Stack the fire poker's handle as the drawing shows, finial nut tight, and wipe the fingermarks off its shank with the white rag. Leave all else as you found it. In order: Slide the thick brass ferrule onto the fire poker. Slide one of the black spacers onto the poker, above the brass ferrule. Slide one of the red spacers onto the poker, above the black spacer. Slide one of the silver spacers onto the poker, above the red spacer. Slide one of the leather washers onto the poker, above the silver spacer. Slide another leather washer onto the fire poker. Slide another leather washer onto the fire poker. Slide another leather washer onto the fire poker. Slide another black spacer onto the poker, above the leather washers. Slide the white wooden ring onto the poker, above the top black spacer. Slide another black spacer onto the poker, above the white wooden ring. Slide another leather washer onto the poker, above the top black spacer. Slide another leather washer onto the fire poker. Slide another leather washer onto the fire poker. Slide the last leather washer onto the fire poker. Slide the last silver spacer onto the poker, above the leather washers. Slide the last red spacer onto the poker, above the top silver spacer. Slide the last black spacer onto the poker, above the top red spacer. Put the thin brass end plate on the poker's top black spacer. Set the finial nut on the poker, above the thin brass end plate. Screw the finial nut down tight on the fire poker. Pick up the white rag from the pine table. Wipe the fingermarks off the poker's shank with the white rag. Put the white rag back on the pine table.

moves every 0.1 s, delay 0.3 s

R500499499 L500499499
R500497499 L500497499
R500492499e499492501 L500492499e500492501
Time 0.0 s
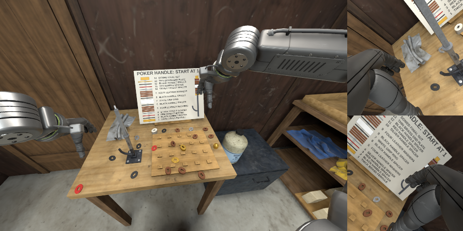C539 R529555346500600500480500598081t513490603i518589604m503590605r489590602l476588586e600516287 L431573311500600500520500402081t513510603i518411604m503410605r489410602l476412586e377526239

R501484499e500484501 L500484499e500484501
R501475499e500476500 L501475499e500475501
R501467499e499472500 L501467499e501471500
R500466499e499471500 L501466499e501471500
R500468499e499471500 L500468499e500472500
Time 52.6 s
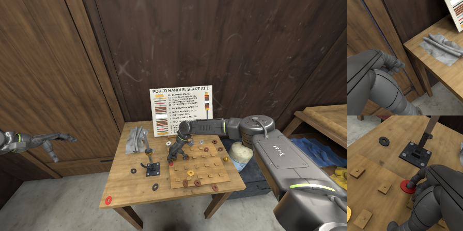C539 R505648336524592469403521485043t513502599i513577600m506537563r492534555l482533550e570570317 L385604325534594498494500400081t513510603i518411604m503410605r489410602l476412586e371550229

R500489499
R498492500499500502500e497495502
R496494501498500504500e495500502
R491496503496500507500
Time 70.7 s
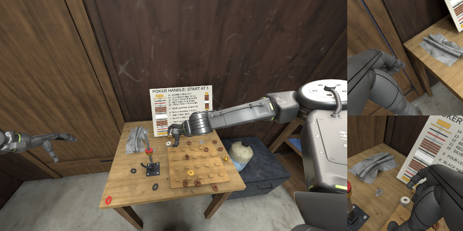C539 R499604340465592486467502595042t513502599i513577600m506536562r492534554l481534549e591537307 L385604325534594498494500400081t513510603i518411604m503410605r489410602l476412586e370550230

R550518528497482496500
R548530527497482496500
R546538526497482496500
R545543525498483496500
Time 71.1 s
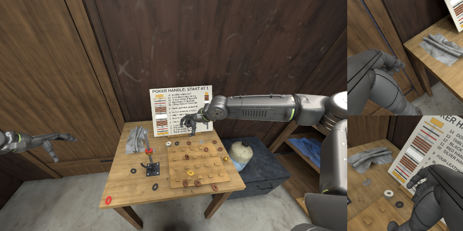C539 R517602350471593477451507587042t513502599i513577600m506536562r492534555l482533550e602541299 L385604325534594498494500400081t513510603i518411604m503410605r489410602l476412586e370550230

R545545525498483496500
R545546524498483496500
R544546524498483496500e478528517
R541546521498484496500e473528519
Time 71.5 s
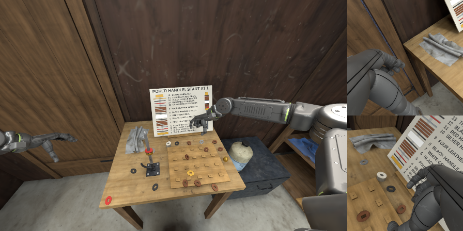C539 R532612358481593468436513576042t513502599i513577600m506536562r492534555l482533550e602549300 L385604325534594498494500400081t513510603i518411604m503410605r489410602l476412586e370550230

R536545518498486496500
R527543512499490497500
R518538506500493498500
R510530502
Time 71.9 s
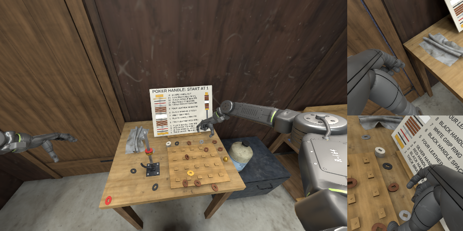C539 R546627366491592463424518562042t513502599i513577600m506536562r492534555l482533550e596559305 L385604325534594498494500400081t513510603i518411604m503410605r489410602l476412586e370550229

R505521499
R502512498500499499500
hold
hold
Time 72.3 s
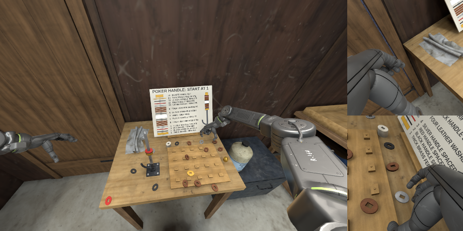C539 R554640369496592461419520554042t513502599i513577600m506536562r492534555l482533550e589568309 L385604325534594498494500400081t513510603i518411604m503410605r489410602l476412586e370550229

hold
hold
R500503499
R500508499
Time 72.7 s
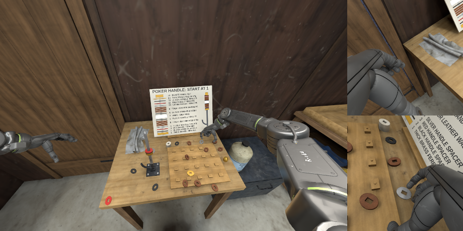C539 R554643369497592460418521554042t513502599i513577600m506536562r492534555l482533550e588570309 L385604325534594498494500400081t513510603i518411604m503410605r489410602l476412586e370550229

R500514499
R500518499501500500500
R500518499
R500514499
R499509500
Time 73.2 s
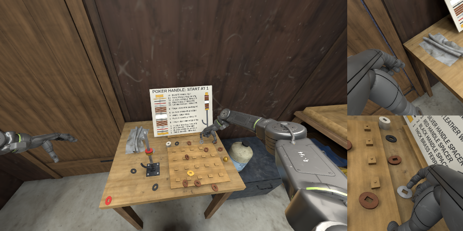C539 R554645369497592460418521554042t513502599i513577600m506536562r492534555l482533550e587571309 L385604325534594498494500400081t513510603i518411604m503410605r489410602l476412586e370550229

R497504502
R494502506
R492501509
R491500509
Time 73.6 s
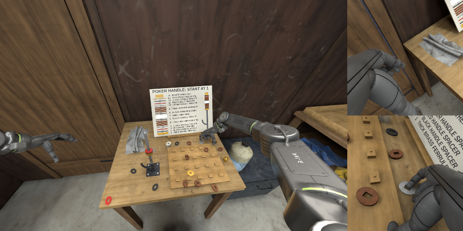C539 R554651369497592461418520554042t513502599i513577600m506536562r492534555l482533550e585574310 L385604325534594498494500400081t513510603i518411604m503410605r489410602l476412586e370550229

R492499508
R494496504
R497491502i499502500
R499488500
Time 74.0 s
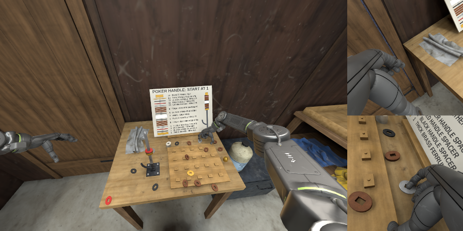C539 R552651372497592461418520554041t512502599i513575600m506536562r492534555l482533550e580576312 L385604325534594498494500400081t513510603i518411604m503410605r489410602l476412586e370550230

R500488499
R499491500501500501500
R498494502503500502500
R495496505506500505500e502498499
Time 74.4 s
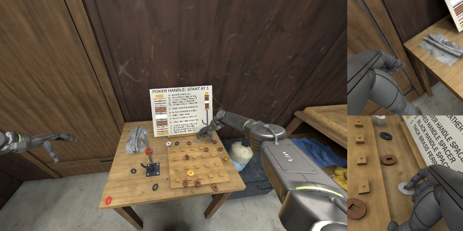C539 R550649373497592461418520554042t512502599i512577600m506536562r492534555l482533550e578575312 L385604325534594498494500400081t513510603i518411604m503410605r489410602l476412586e370550229

R492496508510500507500i500499500
R490495510512500509500
R490495511513500509500
R491496509510499508500
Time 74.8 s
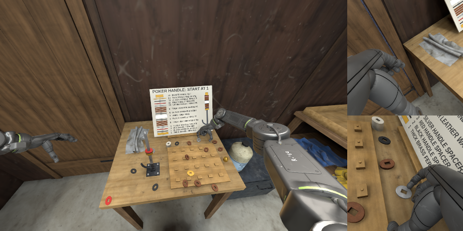C539 R549647375496593464418517554042t513502599i512577600m506536562r492534555l482533550e580574312 L385604325534594498494500400081t513510603i518411604m503410605r489410602l476412586e370550229

R494497506508500506500
R496498503
hold
R500499499501500501500
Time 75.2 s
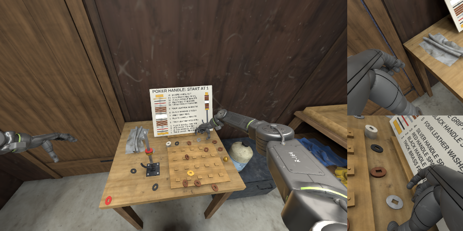C539 R546646379487596476417503555041t513502599i512576600m506536562r492534555l482533550e582575311 L385604325534594498494500400081t513510603i518411604m503410605r489410602l476412586e370550229

R500499499
hold
hold
R499501498t500502497i500498496
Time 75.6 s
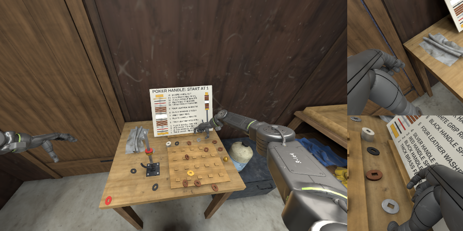C539 R545645380484597480417498555041t512502599i512576600m506536562r492534555l482533550e582575310 L385604325534594498494500400081t513510603i518411604m503410605r489410602l476412586e370550229

R499503498500501500500t501507492i501492491
R498506498500502500500t501511492i501489492
R497508498500503500500t500503500i500498501m500500499l500500499
R497508497500503500500t500501498i500500499m499500500
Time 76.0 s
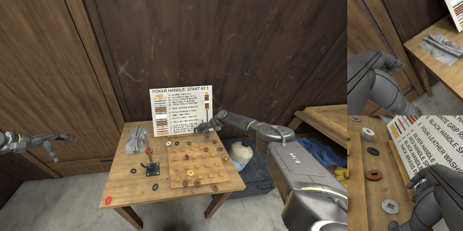C539 R544646380484597480417498555039t513504597i512574597m506536562r492534555l482533550e582575310 L385604325534594498494500400081t513510603i518411604m503410605r489410602l476412586e370550229

R498507497t500503499i500499499
R499506497t500503497i501496497
R500505498t500506498i501493498m500500498r500500498l501501498
R499505498t500501500i500499500m501500500r500499500l501500500
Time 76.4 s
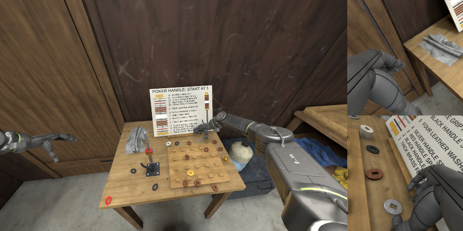C539 R543648379483597480418498558029t513510592i513568593m505536562r492534555l482533550e582576310 L385604325534594498494500400081t513510603i518411604m503410605r489410602l476412586e370550229

R499506498t500503500i500498500m501500500
R499508497t500499500i500501500m500500501
R499510496i500501500r500500501l500500501
R499511496t500499500
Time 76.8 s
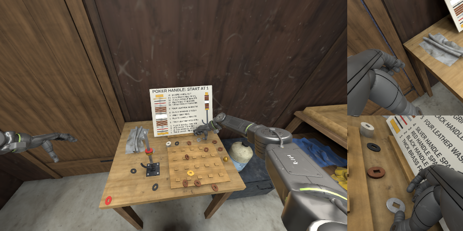C539 R543650379483597480419498558023t513515591i513563591m505536562r492534554l482533549e582578310 L385604325534594498494500400081t513510603i518411604m503410605r489410602l476412586e370550229

R498511496
hold
R499505498
hold
